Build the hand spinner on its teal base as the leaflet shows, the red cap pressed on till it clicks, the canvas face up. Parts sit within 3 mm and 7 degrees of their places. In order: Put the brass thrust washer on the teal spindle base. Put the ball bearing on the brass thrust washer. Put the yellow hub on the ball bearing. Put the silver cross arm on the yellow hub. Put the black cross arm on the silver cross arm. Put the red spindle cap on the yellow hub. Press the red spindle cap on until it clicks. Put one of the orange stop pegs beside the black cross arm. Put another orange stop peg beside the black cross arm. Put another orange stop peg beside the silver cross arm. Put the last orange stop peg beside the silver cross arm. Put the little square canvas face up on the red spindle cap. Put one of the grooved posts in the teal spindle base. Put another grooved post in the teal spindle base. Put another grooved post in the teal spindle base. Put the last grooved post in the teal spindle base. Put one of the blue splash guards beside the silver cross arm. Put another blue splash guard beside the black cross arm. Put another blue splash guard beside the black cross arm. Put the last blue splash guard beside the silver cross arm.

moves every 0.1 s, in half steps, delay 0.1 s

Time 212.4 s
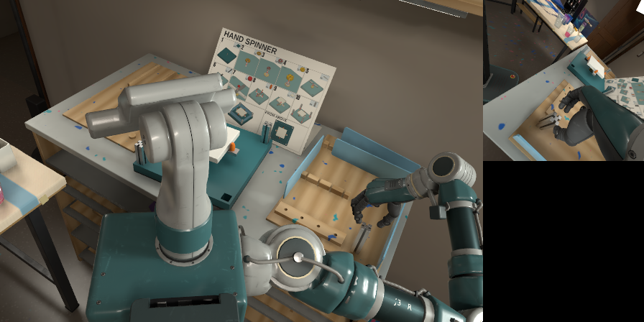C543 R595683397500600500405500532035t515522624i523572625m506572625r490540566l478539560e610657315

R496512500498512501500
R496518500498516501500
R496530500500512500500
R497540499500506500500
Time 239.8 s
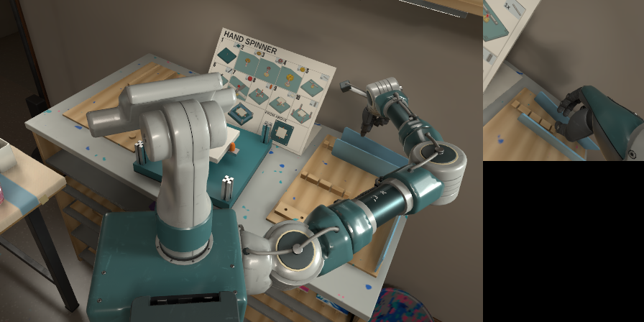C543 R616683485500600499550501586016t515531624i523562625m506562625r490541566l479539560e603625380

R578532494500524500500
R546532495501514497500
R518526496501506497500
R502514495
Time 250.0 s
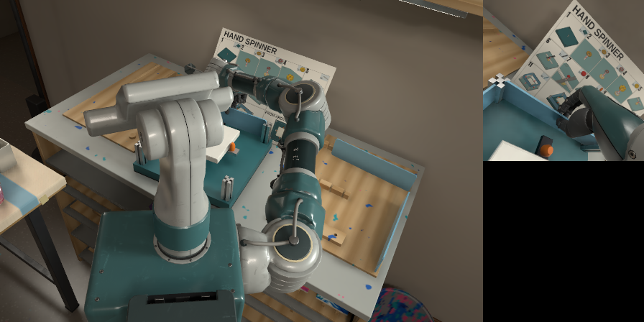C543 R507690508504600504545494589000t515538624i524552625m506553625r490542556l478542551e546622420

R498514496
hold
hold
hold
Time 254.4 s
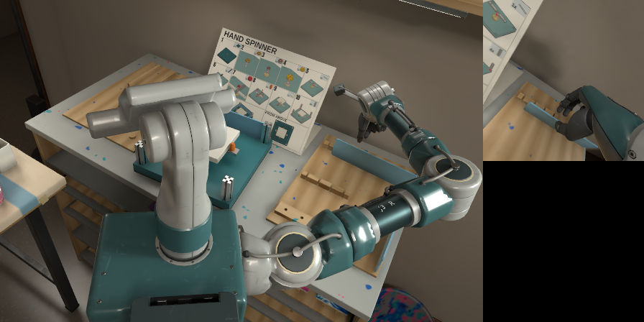C543 R611682475500600500556500583016t515532624i524562626m506563626r490540566l479539560e608627372

R556538478
R527532488
R507520495
R498510496
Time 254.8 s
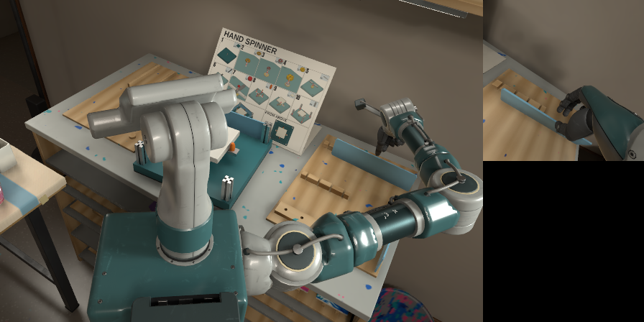C543 R624690471499600499557502582016t515532624i524562626m506563626r490540566l479539560e610630368

hold
hold
hold
R495504498502500499500
R493512499
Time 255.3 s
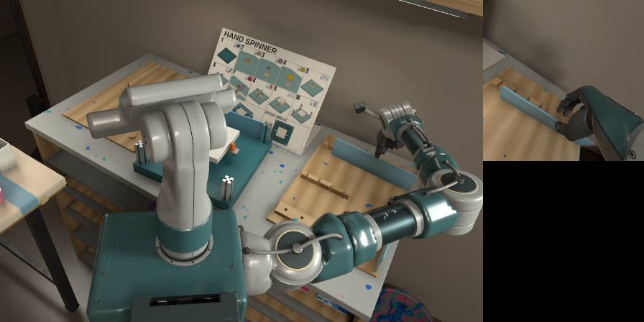C543 R624692471500600499557501582016t515532624i524562626m506563626r490540566l479539560e610631368

R493522499
R495528498
R497526497
R498518496
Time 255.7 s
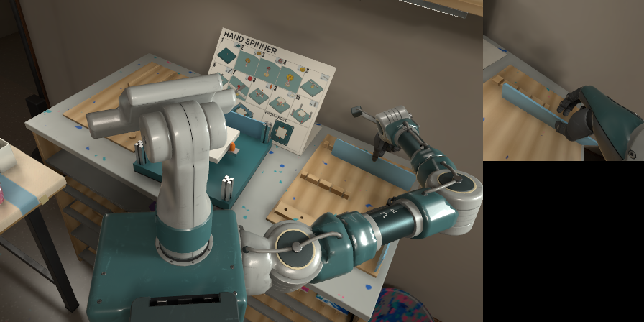C543 R623696471500600499557501582016t515532624i524562626m506563626r490540566l479539560e610632369

R498508496
R497502497503500501500
hold
hold
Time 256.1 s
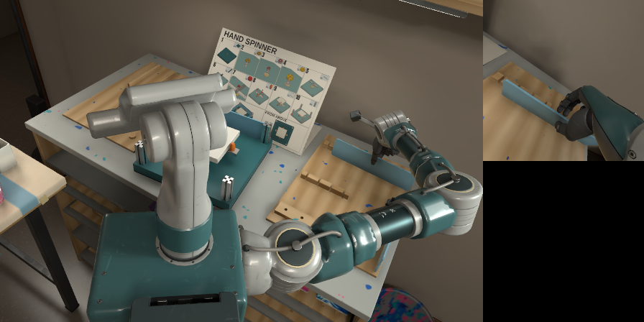C543 R623699471500600500557500582016t515532624i524562626m506563626r490540566l479539560e610632369

Rt500503500i500496500m500497500
Rt500505500i500493500m500494500
hold
Rt500505500i500493499m500494499
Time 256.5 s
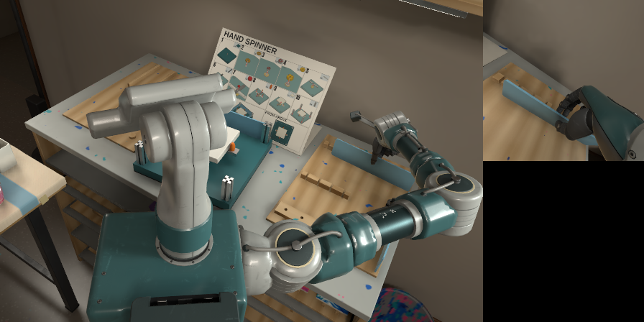C543 R623699471499600500557500582011t515534624i524559626m506560626r490540566l479539560e610632368

Rt500504500i500494499m500494499
Rt500504500m500495500
Rt500501499i499499499m500498500
Rt501507498i498497499m500499499r500500499l500500499
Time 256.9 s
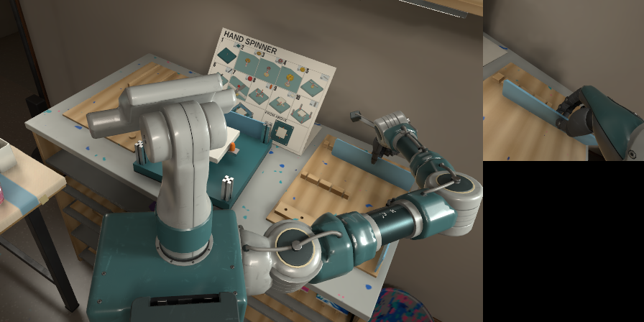C543 R623699471499600500557500582001t515537625i525553626m506553625r490540566l479539560e610632368

Rt501513495i498495498m500497497r500500497l500500498
Rt502516494i498492497m499495496l501500497
R498496496r500500497
R498484496m499493497r500500497l501501497e498490505
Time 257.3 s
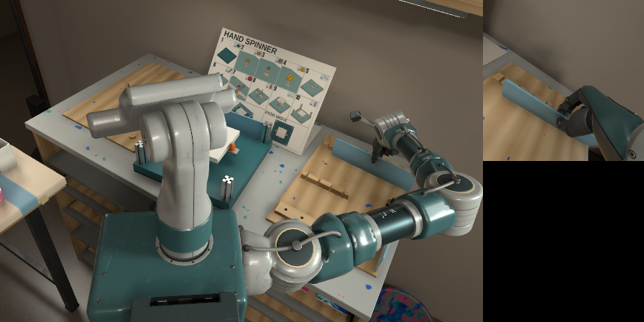C543 R623699471499600500557500582000t515539624i524553626m506554625r490540564l479539558e610632368

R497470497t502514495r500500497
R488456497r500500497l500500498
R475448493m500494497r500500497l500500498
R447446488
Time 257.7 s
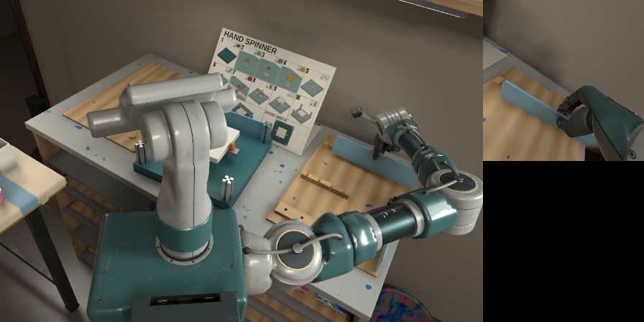C543 R623695471499600500557500582000t515539624i524553625m506553625r490540561l479540555e610631368

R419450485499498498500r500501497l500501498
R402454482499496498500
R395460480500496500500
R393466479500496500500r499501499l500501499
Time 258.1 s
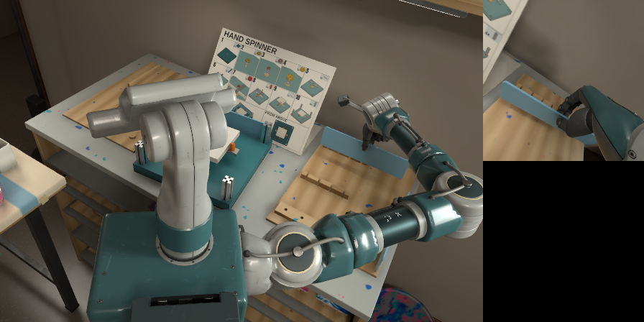C543 R608684469500600500556499583000t515539624i524553625m506553625r491541558l479540552e611630365

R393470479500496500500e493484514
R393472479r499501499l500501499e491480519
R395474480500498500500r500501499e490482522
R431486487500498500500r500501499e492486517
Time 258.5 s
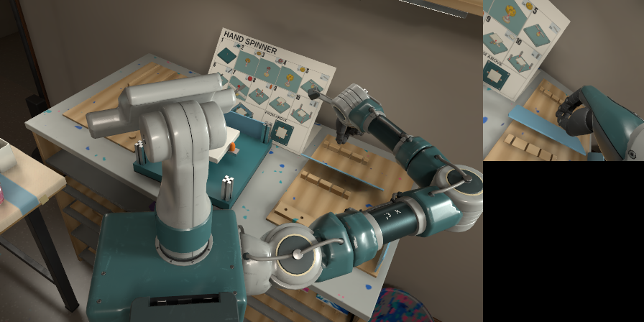C543 R586677465501600501554499584000t515543623i523551625m506551623r490542557l478541551e610627368

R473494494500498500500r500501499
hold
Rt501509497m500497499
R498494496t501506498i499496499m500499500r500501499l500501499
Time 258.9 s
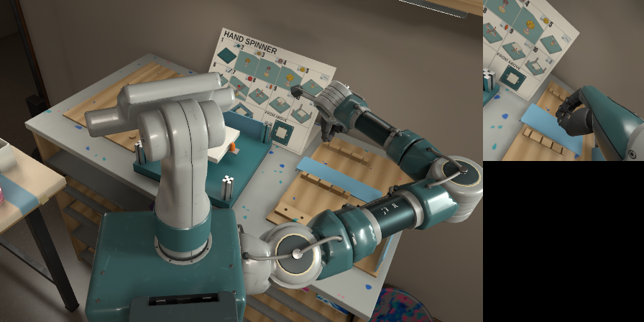C543 R577676463501600501553498585000t515543623i523551625m506551623r490543556l478542551e608625370

R499484494500496500500t501500500i500501500m500503501r500499502l500499501
R508474483500488500500t500492501i501508501m500508501r500499503l501498505
R526470460500470500500t500488501i501513501m500510501r500499507l501497507
R545472439500454500500i500509500r500499505l501498507
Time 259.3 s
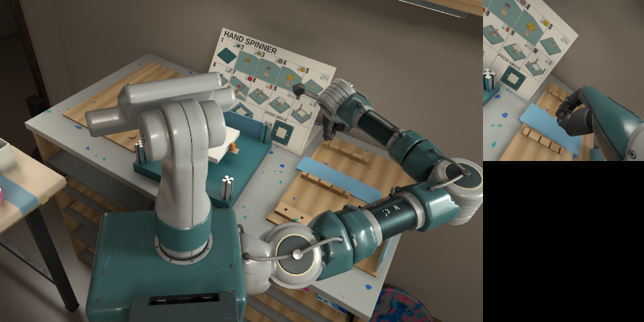C543 R578673462501600501550499587000t515542623i524553625m506554624r490542557l478541552e609626368

R558482424500442500500t500494501
R563494420500436500500r500500502
R562506418500432500500r500500502l500500501
R560510419500432500500r500500502e500566415
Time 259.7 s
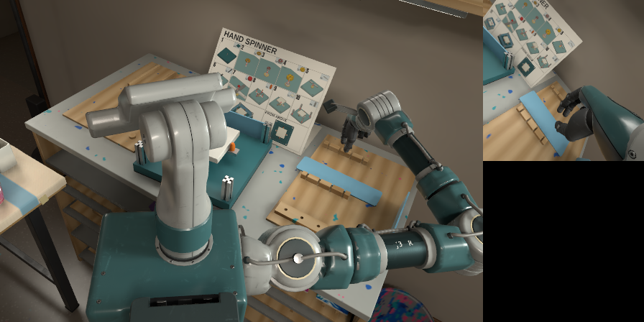C543 R589669448500600501513499599016t515531624i524562625m506562625r490541563l479539559e615638347

R562516418499432498500r500500502e494560431
R562522418499432498500e491550449
R562526418497434499500r500499501e490538458
R562530418497434499500r500499501e493524475
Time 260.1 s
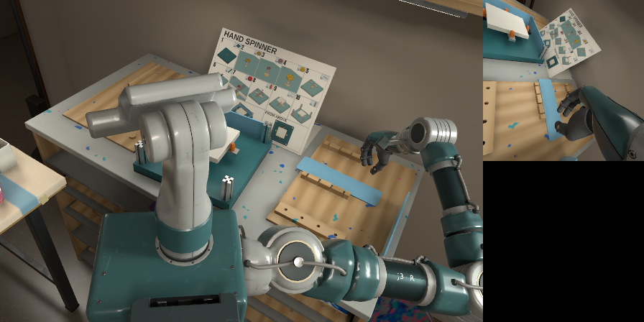C543 R603672431500600501465499594016t515531624i524562625m506562625r490541565l479539559e614651331

R561538421497432499500e495516483
R558546424497436499500e496512491
R550554434497446499500
R537556449497458499500
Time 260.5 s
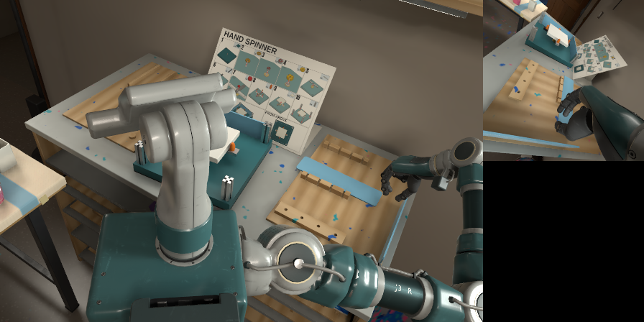C543 R616680415499600501426499568016t515531624i524562625m506562625r490540566l479539559e613656327

R519548470497476497500
R506532489
R499516498499498498500
hold
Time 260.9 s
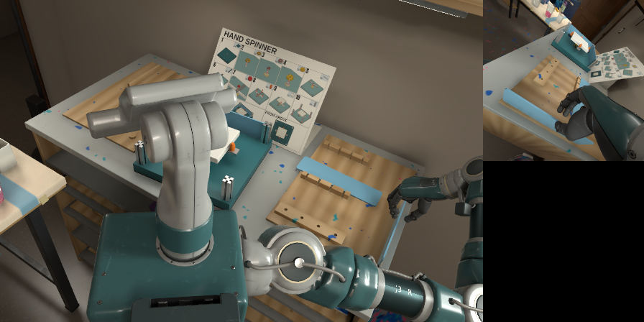C543 R621689408500600500415500552016t515531624i524562625m506562625r490540566l479539559e612656325

hold
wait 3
R498498501
hold
hold
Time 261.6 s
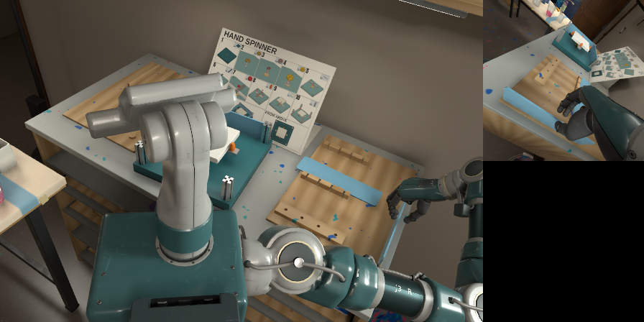C543 R621691408500600500414500552016t515531624i524562625m506562625r490540566l479539559e613656325

R497500499
hold
R497502499
R497508497
R497516497500502500500
R497526499
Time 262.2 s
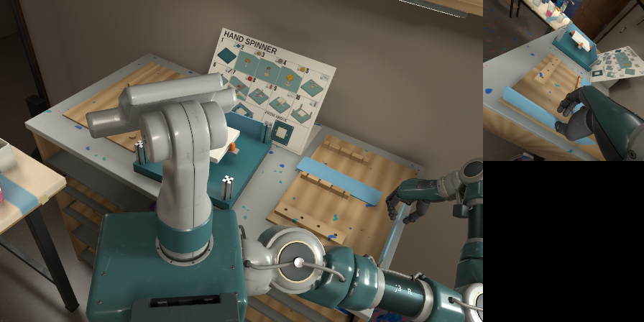C543 R621692408500600499414500552016t515531624i524562625m506562625r490540566l479539559e613656325

R497530499
R497526499
R497516499
hold
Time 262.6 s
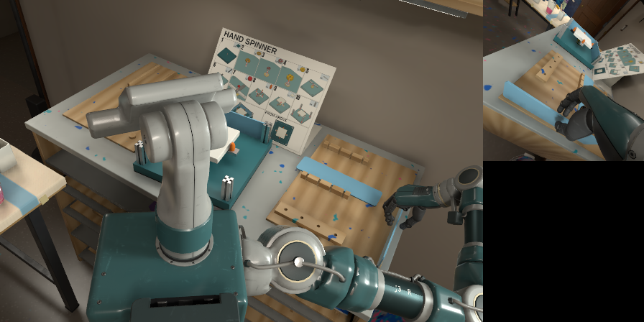C543 R621697408500600499415500552016t515531624i524562625m506562625r490540566l479539559e612657324

hold
hold
Rt500504500i500497500m500496500
Rt500505500i500496500m500495500
Rt500505500i500496500
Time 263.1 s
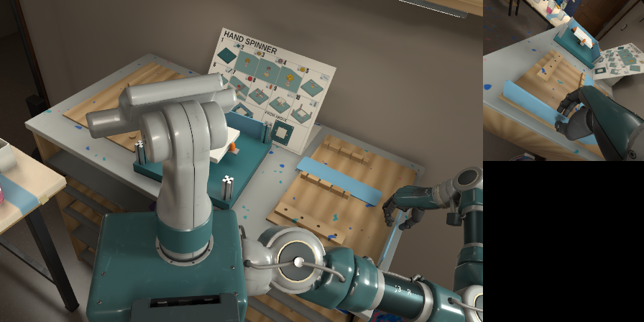C543 R621698408500600499415500552012t515533625i524561625m506560625r490540566l479539559e612657324

Rt500505500i500496500m500495500
Rt500505500i500496500m500495500
Rt500505500i500495500m500495500
Rt500500499i500495500m500500499
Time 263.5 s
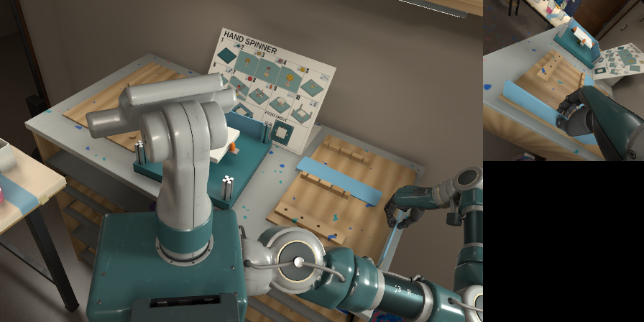C543 R621698408500600500415500552002t515538625i524556625m506555626r490540566l479539559e612657324

Rt500502499m500499499
Rt500509497i499498499m500496498r500500499
Rt501516495i499497498m500493498r500500497l501500498
R497496499t502519494i498495497m500492497
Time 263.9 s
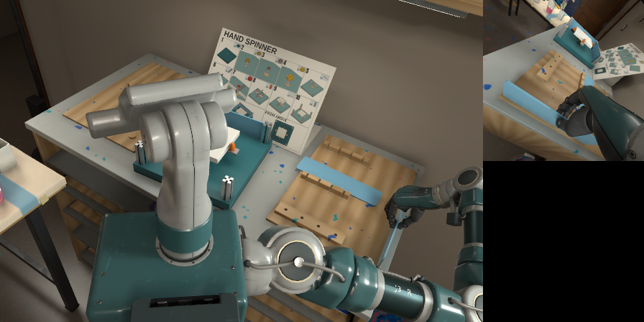C543 R621698408500600500415500552000t515538625i524554626m506554625r490540565l479539559e612657324

R497484499t502517494i498493497m499492496r500500497l501500497
R496470500r500500497l501500497e501502506
R487456501501502502500t501515495
R470448507501508502500r500500497l500500498
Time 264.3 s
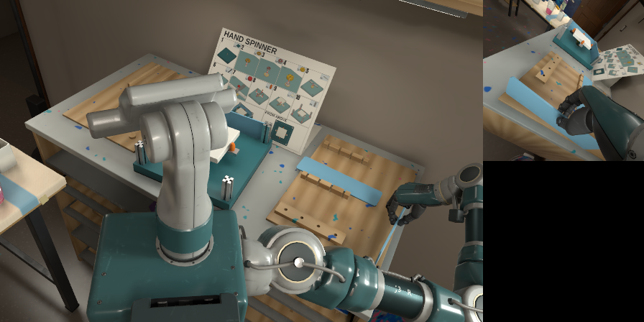C543 R621694408500600500415500552000t515540624i523555626m506554625r490540562l479539556e612657325

R442446512498516501500r500500497l500500498
R417450519500524500500
R403456523501528502500t501515494m500492496r500501498l500501498e495510489
R397462523501530502500e496512495
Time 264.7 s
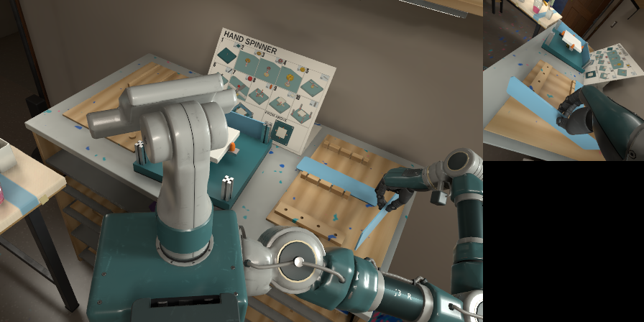C543 R608684411499600500423500563000t515540625i523555626m506554625r491540559l479539553e612657323

R396466526501530502500
R396470526501530502500r499501499l500501499
R393472525501530502500
R393472525503532501500e508484523
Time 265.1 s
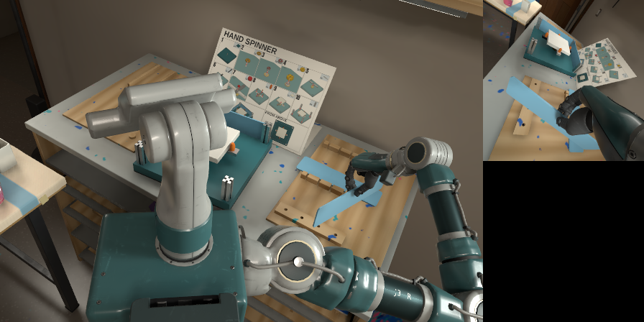C543 R586677417499600500438499578000t515540624i523555625m507554625r490541557l479540552e612657323

R393474525503532501500r500501499l500501499e509478535
R392476528503532503500e511468545
R391478526501530502500e511452565
R391478526501530502500
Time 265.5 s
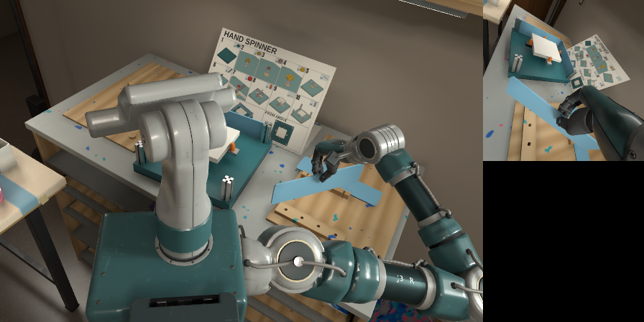C543 R564672423499600502457498590000t515540624i523555625m507554625r490542556l478541551e614651331

R391480526501532502500
R391482526501532502500
R390482524503532501500
R390482524503532501500
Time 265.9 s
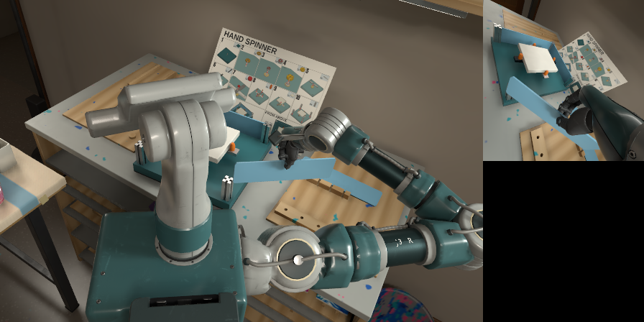C543 R542669428499600502478498598000t515540624i523555625m507554625r490542556l478541551e615635351

R389484525503532501500e437404630
R389484525501532502500e417406628
R389486525501532502500t501514495m499491495r500501499e398414621
R390488522503532501500e385428612
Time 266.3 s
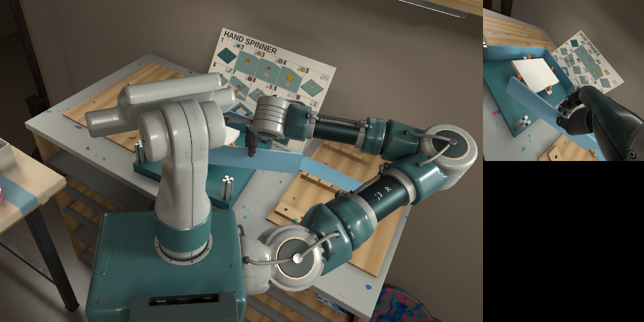C543 R519666434500600504501496600000t515540624i523555625m507554625r490542556l478541551e601614379

R390492522503532501500e373442599
R390494524501532502500e367456585
R390498524500532500500e362468574
R394504522502530499500e365482561
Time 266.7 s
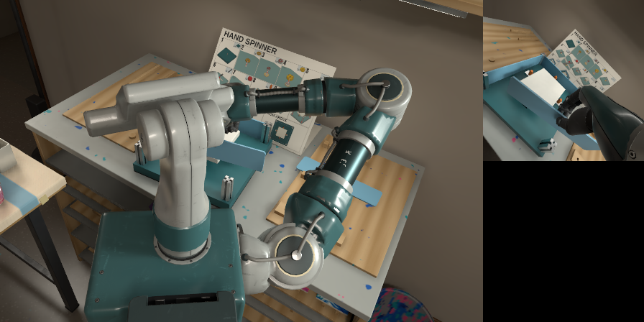C543 R497665440501600505525495597000t515540625i523555625m507553625r490543556l478542551e575601401

R402510521502528499500e375496548
R420520516502522499500e398508536
R451524508500514500500e437510521
R481522502
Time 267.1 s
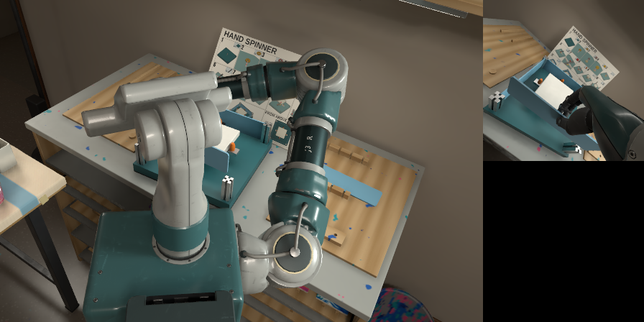C543 R478668444503600505542494591000t515540625i523555625m507553625r490543556l478542551e548599412

R497512499
R499502498503500501500
hold
hold
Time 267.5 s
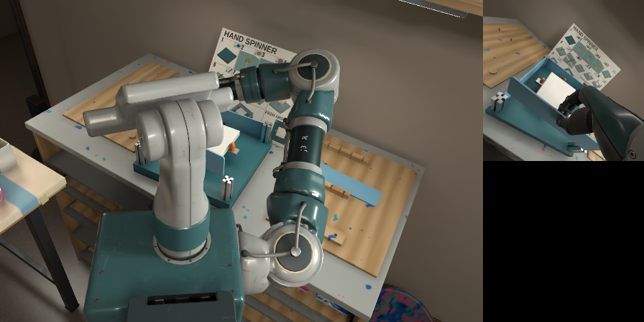C543 R477670445502600505543494590000t515540625i523555625m507553625r490543556l478542551e545600413

hold
hold
R499502498498498501500
R501504497498494501500
R501506497498492501500
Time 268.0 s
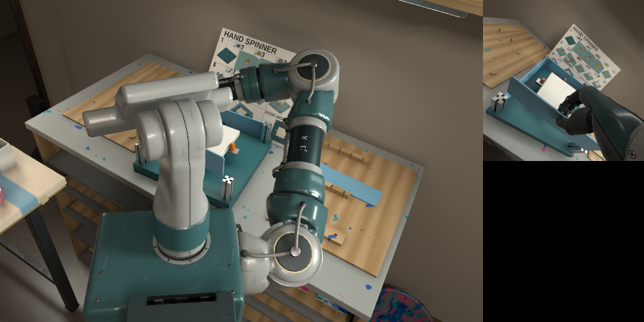C543 R477670445502600505543495590000t515540625i523555625m507553625r490543556l478542551e545600413

R501508497497490499500
R501510497497490499500
R501510497498492501500
R501510497
